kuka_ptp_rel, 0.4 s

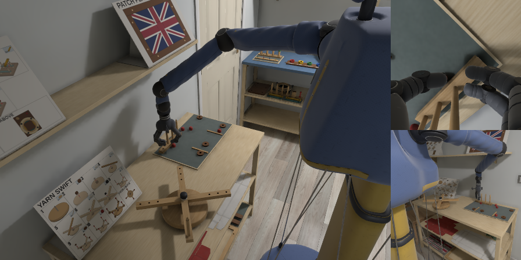R joints 80 30 -112 72 -62 -1 109, 863 -254 60, -1 -1 -100, 91 42 -1, 26, tips 0 -25 159, 15 23 160, -15 24 160. Torso joints 943. Base. Camera 282 994 1112, 25 -78 -58, -96 -28 -4

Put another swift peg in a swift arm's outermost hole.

PTP_REL {A1 -0.04, A2 0.56, A3 -0.05, A4 -2.25, A5 0.15, A6 1.11, A7 -2.53}
GRIP(25.9)
